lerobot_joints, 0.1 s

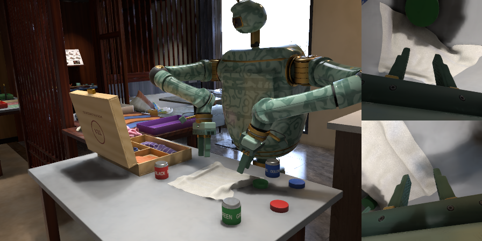R joints 100 15 -108 113 -131 78 -84, 413 10 66, 17 15 -97, -26 -95 -19, 42. L joints 93 64 -105 125 -119 64 -28, 412 206 62, 11 -33 -94, 96 30 1, 43. Torso joints 285. Base. Camera 1170 835 437, -61 -77 -21, -78 63 -5
{"right_j1.pos": 99.8, "right_j2.pos": 15.4, "right_j3.pos": -108.3, "right_j4.pos": 112.8, "right_j5.pos": -131.5, "right_j6.pos": 78.4, "right_j7.pos": -83.6, "right_grip.pos": 38, "left_j1.pos": 93.3, "left_j2.pos": 64.1, "left_j3.pos": -104.8, "left_j4.pos": 125.4, "left_j5.pos": -118.6, "left_j6.pos": 64.2, "left_j7.pos": -28.2, "left_grip.pos": 39, "t1.pos": 284.7, "forward.pos": 0.0, "left.pos": 0.0, "turn_left.pos": 0.0}

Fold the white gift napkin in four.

{"right_j1.pos": 97.7, "right_j2.pos": 16.8, "right_j3.pos": -106.0, "right_j4.pos": 110.8, "right_j5.pos": -130.2, "right_j6.pos": 78.5, "right_j7.pos": -78.8, "right_grip.pos": 40, "left_j1.pos": 93.8, "left_j2.pos": 62.7, "left_j3.pos": -104.8, "left_j4.pos": 123.7, "left_j5.pos": -117.8, "left_j6.pos": 65.4, "left_j7.pos": -29.6, "left_grip.pos": 39, "t1.pos": 284.7, "forward.pos": -0.1, "left.pos": 0.0, "turn_left.pos": 0.0}
